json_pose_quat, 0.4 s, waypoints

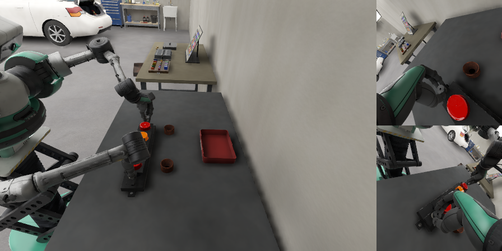R 530 -173 84, 1 0 -100, -42 91 0, 16, tips 15 31 124, 23 62 125, 6 62 124, -10 42 56, -22 41 51. L 530 171 84, 0 1 -100, -37 -93 0, 16, tips 15 -30 124, 24 -62 125, 5 -61 125, -10 -42 57, -22 -42 51. Base. Camera 690 -605 596, 5 81 -58, 100 -2 5
{"right": {"position": [0.530, -0.173, 0.084], "rotation": [0.004, -0.216, 0.976, 0.000], "gripper": 0.016, "thumb": [0.015, 0.031, 0.124], "index": [0.023, 0.062, 0.125], "middle": [0.006, 0.062, 0.124], "ring": [-0.010, 0.042, 0.056], "little": [-0.022, 0.041, 0.051]}, "left": {"position": [0.530, 0.171, 0.084], "rotation": [0.002, -0.983, 0.186, 0.003], "gripper": 0.016, "thumb": [0.015, -0.030, 0.124], "index": [0.024, -0.062, 0.125], "middle": [0.005, -0.061, 0.125], "ring": [-0.010, -0.042, 0.057], "little": [-0.022, -0.042, 0.051]}, "base": [0.000, 0.000, 0.000]}

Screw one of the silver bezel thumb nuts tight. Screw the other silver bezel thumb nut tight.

{"right": {"position": [0.529, -0.172, 0.084], "rotation": [0.004, 0.189, 0.982, 0.001], "gripper": 0.001, "thumb": [0.019, 0.058, 0.114], "index": [0.022, 0.048, 0.120], "middle": [0.006, 0.052, 0.120], "ring": [-0.011, 0.043, 0.056], "little": [-0.021, 0.041, 0.051]}, "left": {"rotation": [0.000, -0.827, 0.563, 0.003], "gripper": 0.001, "thumb": [0.018, -0.056, 0.115], "index": [0.022, -0.051, 0.121], "middle": [0.005, -0.050, 0.120], "ring": [-0.010, -0.042, 0.056]}, "base": [0.000, 0.001, 0.000]}
